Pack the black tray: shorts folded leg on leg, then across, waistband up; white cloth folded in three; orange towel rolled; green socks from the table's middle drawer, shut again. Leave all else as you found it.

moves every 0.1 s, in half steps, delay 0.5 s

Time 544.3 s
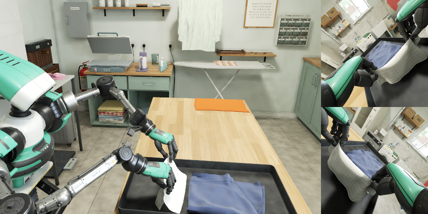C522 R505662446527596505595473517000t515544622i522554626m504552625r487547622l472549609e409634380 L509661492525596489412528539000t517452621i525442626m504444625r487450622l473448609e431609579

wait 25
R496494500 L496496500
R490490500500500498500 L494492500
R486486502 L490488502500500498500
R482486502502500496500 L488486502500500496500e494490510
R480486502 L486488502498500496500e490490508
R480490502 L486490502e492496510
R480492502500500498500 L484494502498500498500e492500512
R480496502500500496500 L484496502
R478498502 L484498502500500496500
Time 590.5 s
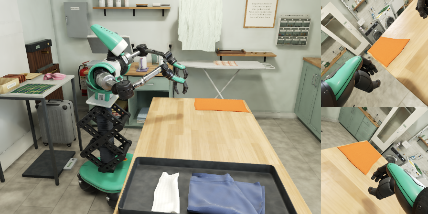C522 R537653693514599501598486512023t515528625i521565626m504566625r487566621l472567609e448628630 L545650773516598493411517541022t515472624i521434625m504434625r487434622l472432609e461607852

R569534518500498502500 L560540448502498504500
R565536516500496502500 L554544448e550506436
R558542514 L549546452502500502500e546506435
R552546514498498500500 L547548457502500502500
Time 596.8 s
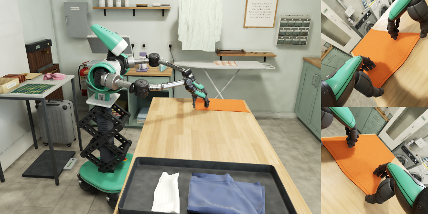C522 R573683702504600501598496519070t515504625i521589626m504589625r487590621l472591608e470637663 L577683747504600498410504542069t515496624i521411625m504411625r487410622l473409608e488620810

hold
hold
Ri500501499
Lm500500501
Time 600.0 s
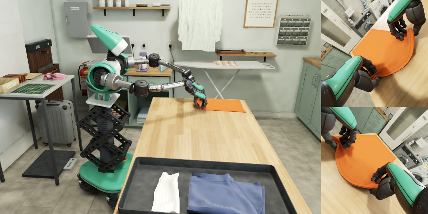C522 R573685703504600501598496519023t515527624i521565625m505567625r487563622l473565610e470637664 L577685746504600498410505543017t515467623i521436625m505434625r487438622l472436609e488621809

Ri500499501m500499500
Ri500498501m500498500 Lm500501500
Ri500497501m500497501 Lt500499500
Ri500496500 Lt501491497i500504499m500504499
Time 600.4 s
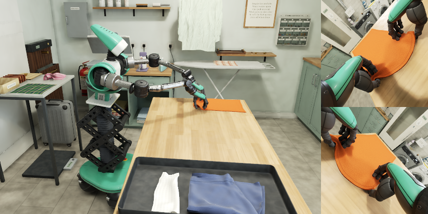C522 R573685703504600501598496519040t515522624i521577625m504576625r488572622l473574610e470638664 L577685746504600498410505543020t515470624i521436625m504434625r487440622l472438609e488621809

Ri499496500m500497500 Lt502480493i500510497m500507498
Ri499496500m500497500 Lt503471488i499516495m501509497
Ri499496500m500497500 Lr500501500l500501500
Rt500501500 Lm500506498r500502500l500502500
Rm500497499 Lt503481491i500514495m500506498l500503500
Ri500498499 Lt503480491i500515495m500507498r500503500
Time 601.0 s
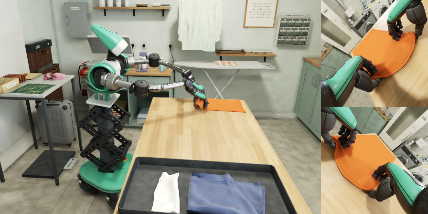C522 R574685703504600501598495519039t515521624i521575626m504574626r487573622l473574610e470637664 L577685746504600498410505543008t516462622i521440624m504438624r487441622l472439609e488621809

hold
Rm500499500 Lt503479490i499516494m500508497l501502500
Lr500502500
Ri501500500 Lt503478489i498517494m500508497
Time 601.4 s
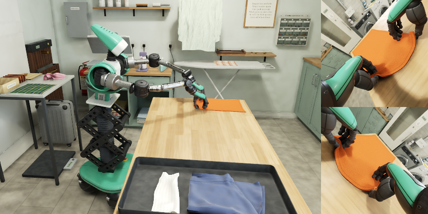C522 R573685703504600501598495519036t515521624i520572626m504572625r487573622l473574610e470638664 L577685746504600498410505543002t516458621i521441624m504441624r487443622l472441609e488621809

Rm500501500 Ll500501500
Lm501508497
Ri500501500 Lt503477489m501508497r500501500l500501500
L500502502l500501500
Li500517494m501509497
Rt500499500 Lt503476489r500501500l500501500
Li500518493
Ri499501500 Lt503475488i500518493m500509496r500502500l500502500
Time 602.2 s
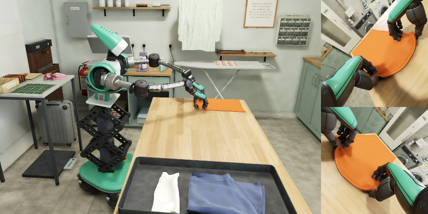C522 R573685703504600501598496519035t515522624i522571625m504572625r487573622l473574610e470638664 L577684746505600498410505543002t515458622i520442625m504442624r487446622l473444609e488621809

Rm500501501 Li500519493m500510496
hold
Ri500501501 Lt503474487r500501499
Lm501510496r500502499l500501500
Rm499501501 Li499519492
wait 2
Lt504473487
Rm500501500
hold
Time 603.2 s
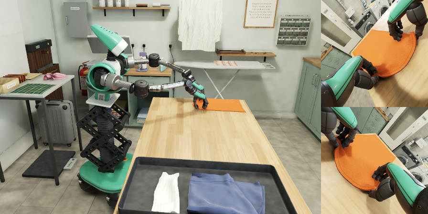C522 R573685703504600501598496519036t515521624i521572626m504572625r487573622l473574610e470638664 L577684746505600498410505543001t516459623i520442626m504443626r487449621l472448609e488621809

hold
hold
hold
Ri500501499
hold
hold
hold
hold
Ri500500501
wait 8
Ri499500500
hold
hold
Rm500501500
hold
hold
hold
hold
hold
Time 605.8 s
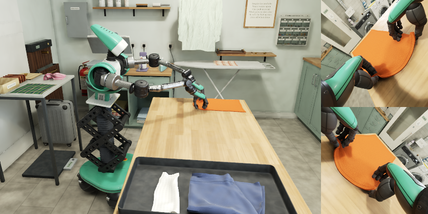C522 R573685703504600501598496519036t515521624i521572625m504573625r487573622l473574610e470638664 L577684746505600498410505543001t515459623i517442625m504443626r487449621l472448609e488621809

Ri501500499
hold
hold
Rm499500500
hold
Ri500500501
L500504502502498502500
Rt500501500
Rm500500501
R500502498i499501500
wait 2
R498498498t500499500 L498500504
R494496498 L494498504
R488490498m500499500 L488492506
R484486500 L484488504m500510495
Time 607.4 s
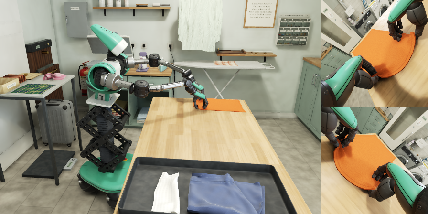C522 R573685703504600501598496519036t515522624i521572625m504573626r487573622l473574610e470638663 L577684746504600498409504542001t515459623i517442625m504443626r487449621l472448609e489621809

R482482501i501500500 L482482505i503520492
R484484502 L484482502
R488488500 L486486502l500501500
R492492502 L490492500t501473486r500501500
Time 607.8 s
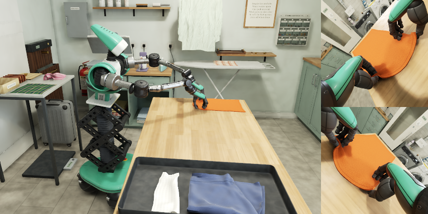C522 R572684702504600501598496519037t515521624i520573625m504573626r487573622l473574610e469637662 L576684747504600499409504542001t514459623i517442626m504443626r487449621l472448609e488620810

R494496500 Lm502509496
hold
hold
R500498500
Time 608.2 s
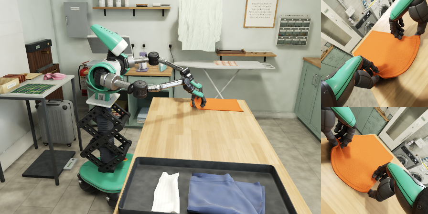C522 R569681702504600501598496519036t515521624i521573625m504572626r487573622l473574610e468637659 L573681748504600499409504542000t519458623i526444626m503445625r487450621l472448609e487618813

hold
hold
hold
hold
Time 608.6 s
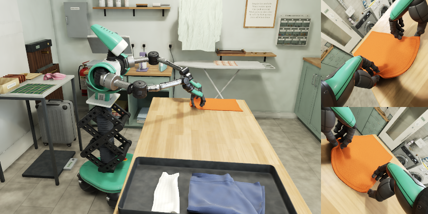C522 R568681702504600501598496519036t515521624i521573625m504572626r487573622l473574610e468637657 L573680748504600498409504542000t519458623i527444626m505446625r487451621l472449609e487617814

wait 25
R496508498500498498500
R494514498500494496500
R494516498502488494500
R496512502502486492500
R498508510502488494500
R503502520502488496500
R505500524502490498500
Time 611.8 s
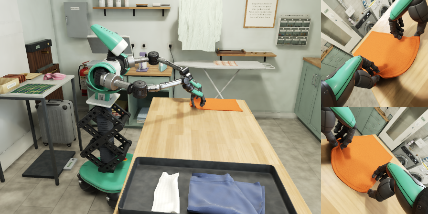C522 R568682702505600501598495520036t515521624i521573625m504572626r487573622l473574610e467638656 L573680748504600498409504542000t519458623i527444626m505446625r487451621l472449609e487617814

R503500520500494500500
hold
hold
hold
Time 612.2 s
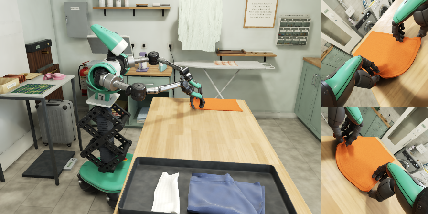C522 R568684703509600503595491528036t515521624i521573625m504572626r487573622l473574610e466640655 L573680747504600499409504542000t519458623i527444626m505446625r487451621l472449609e487617814

hold
hold
hold
hold
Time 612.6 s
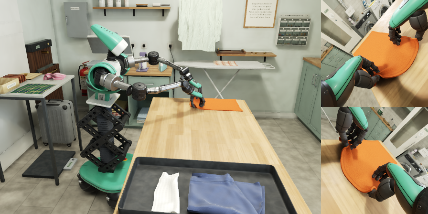C522 R568684707509600503594490532036t515521624i521573625m504572626r487573622l473574610e467640657 L573680748504600498409504542000t519458623i527444626m505446625r487451621l472449609e487617814

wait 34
Rm500501499l500501500
Rt500496500i500504500m500504499r500504500l500504500
Rm500504500
Rt500497500
hold
hold
hold
hold
Rt500504500i500497500m500496500r500496500l500499500
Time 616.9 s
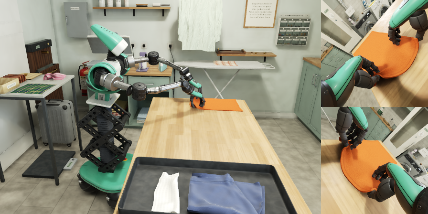C522 R568684707509600503594490532044t515518624i521576625m504576625r487577622l473578610e467640657 L573680748504600498409504542000t519458623i527444626m505446625r487451621l472449609e487617814

Rt500506500i500495500m500495500r500495500l500497500
Rm500495500r500495500
Rt500504500i500495500m500494500r500495500l500497500
Rt500504500i500495500m500495500r500495500l500497500
Rt500504500i500495500m500494500r500495500
Rt500504500i500495500m500494500r500495500l500497500
Rt500504500i500495500m500494500r500495500l500496500
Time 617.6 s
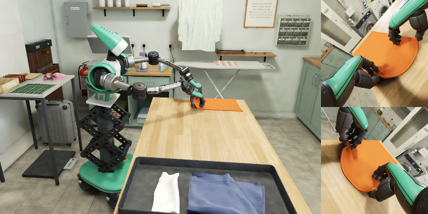C522 R568684707509600503594490532035t515522624i521572625m504571626r487572622l473576610e467640657 L573680748504600498409504542000t519458623i527444626m505446625r487451621l472449609e487617814

Rt500504500i500495500m500494500r500495500
Rt500504500i500495500m500494500r500495500l500495500
Rt500504500i500495500m500494500r500495500l500495500
Rt500504500i500495500m500494500r500495500l500494500
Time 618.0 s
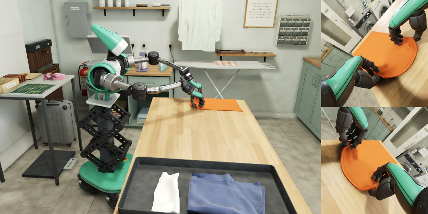C522 R568684707509600503594490532024t515527624i521566625m504564626r487566622l473573610e467640657 L573680748504600498409504542000t519458623i527444626m505446625r487451621l472449609e487617814

Rt500505500i500494500m500494500r500495500l500494500
Rt500505500i500494500m500494500r500494500l500494500
Rt500505500i500494500m500494500r500494500l500494499
Rt500505500i500494499m500495499r500494500l500494499
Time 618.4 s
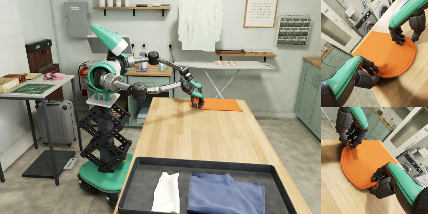C522 R568684707509600503594490532012t515531624i521560626m504557626r487560622l473567610e467640657 L573680748504600498409504542000t519458623i527444626m505446625r487451621l472449609e487617814

Rt500507500i500493499r500494500l500494500
Rt500504499i499496499l500495500
Rt501518494i498490497m501493497l500493500
Rt503530487i498483493m501490494
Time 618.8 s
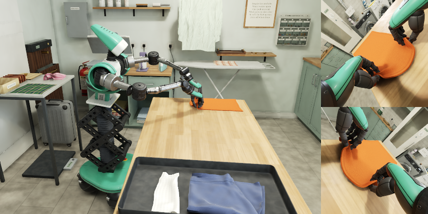C522 R568684707509600503594490532002t515535625i522554626m504551626r487553622l472559609e467640657 L573680748504600498409504542000t519458623i527444626m505446625r487451621l472449609e487617814

Rt504538482i498480491m502488493
Rt505537482
R500500500
hold
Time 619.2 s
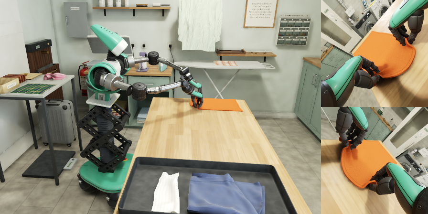C522 R568684707509600503594490532001t515535626i521552626m504550627r487547622l472552609e467640657 L573680748504600498409504542000t519458623i527444626m505446625r487451621l472449609e487617814

hold
Rm503489494
hold
hold
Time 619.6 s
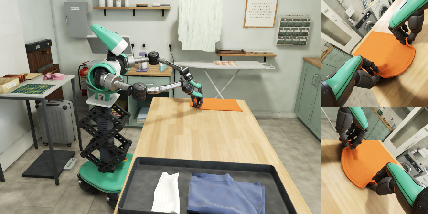C522 R568684707509600503594490532000t514537625i521551626m502549626r487547622l472549609e467640657 L573680748504600498409504542000t519458623i527444626m505446625r487451621l472449609e487617814

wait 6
R488496496500502500500 L488498500
R476492491500504502500 L476498503
R461488483498506502500 L462498503
R453486481498508504500 L454498503e487478530
R447488482498508504500 L448498504
R446492486500508504500e473492457 L446498504500500498500
R446494490500506504500i498480491 L444498504
R444496492 L444498502
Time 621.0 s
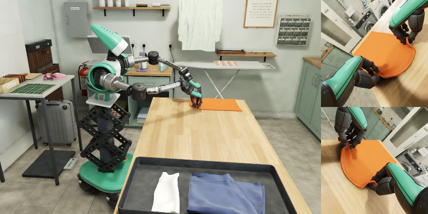C522 R565683705509600503595491530000t514537625i521551626m502549626r487547622l472549609e465640653 L570680748504600498409504542000t519458623i527444626m505446625r487451621l472449609e486616818

R442498492500504502500 L444500502500502502500
R442498490500506502500t505537482 L444500502
R444496492 L442498504
R442498494498504502500 L442498504i492518492e485490524
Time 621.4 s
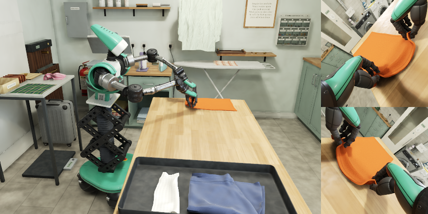C522 R555681702507600502597493525000t514537625i521551626m502549626r487547622l472549609e459639644 L559680748505600498409505542000t520458623i527444626m505446625r487451621l472449609e483612825

R442500496498504502500 L442500506e485488522
R442500496498504504500 L442500506i494520492
R444500496e475492477 L442502508i499522491
R444498498498502502500 L444500508
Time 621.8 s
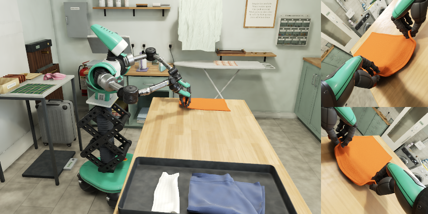C522 R543680701506600502597493522000t515537625i522550626m502550627r487547622l472549609e453639637 L548680748505600498410505542000t520458623i527444626m505446625r487451621l472449609e480611831

R444500500 L444500510
R444502500 L444500510
R444502500 L444502508
R444502500 L444504508502498502500e488496516
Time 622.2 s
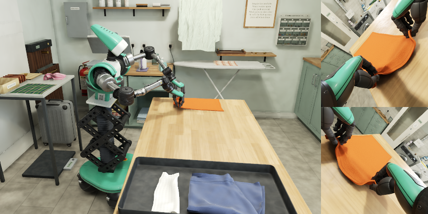C522 R531680701505600501598495520000t515537625i522550626m502550627r487547622l472549609e447639631 L536680749505600498410505543000t519458623i516441626m504447624r487451621l472449609e477609835

R444504500498500504500 L442504510e486496516
R444504502 L444504510e488498516
R442504502 L444504510502500502500e488504516
R442506502 L444504510e490504514
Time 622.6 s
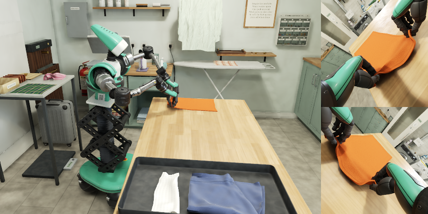C522 R520680702505600501598494519000t515537625i522550626m502550627r487547622l472549609e441639627 L524680750505600498410505543000t519457623i516441626m504447625r487451621l472449609e474610840

R444504502 L444504510e488502514
R446506502 L446504510e490502514
R456504499498502502500 L454504509e492502510
R468504499 L468504507502500504500
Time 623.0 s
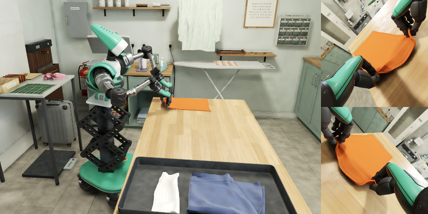C522 R508680703504600501598496519000t515537625i522550626m502550627r487547622l472549609e436638624 L513681751504600498409505542000t519457623i516441626m505447625r487451621l472449609e471610843

R486502498 L484502504
L496502504
hold
hold
